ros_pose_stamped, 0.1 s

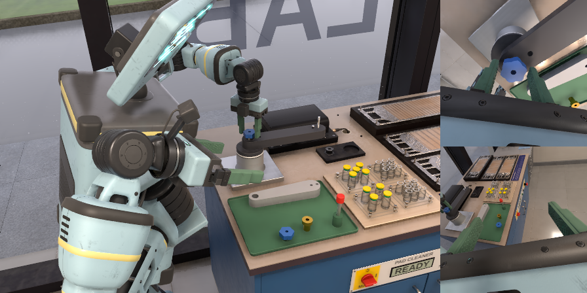R 136 -365 449, 90 10 -42, 13 -99 4, 110. L 438 158 161, 0 0 -100, 50 -86 0, 49. Base. Camera -124 -922 860, 33 78 -52, 91 -42 -5
right_pose: {position: {x: 0.1359, y: -0.3647, z: 0.4489}, orientation: {x: -0.841, y: -0.065, z: -0.537, w: 0.019}}
right_gripper: {position: 0.1100}
left_pose: {position: {x: 0.4380, y: 0.1584, z: 0.1607}, orientation: {x: 0.965, y: 0.261, z: 0.000, w: 0.002}}
left_gripper: {position: 0.0492}
base: {forward: 0.0000, left: 0.0000, turn_left: 0.000}

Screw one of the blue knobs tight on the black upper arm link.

right_pose: {position: {x: 0.1356, y: -0.3648, z: 0.4492}, orientation: {x: -0.840, y: -0.065, z: -0.538, w: 0.019}}
left_pose: {position: {x: 0.4381, y: 0.1585, z: 0.1598}, orientation: {x: 0.871, y: 0.491, z: -0.002, w: 0.001}}
base: {forward: -0.0002, left: 0.0002, turn_left: 0.000}
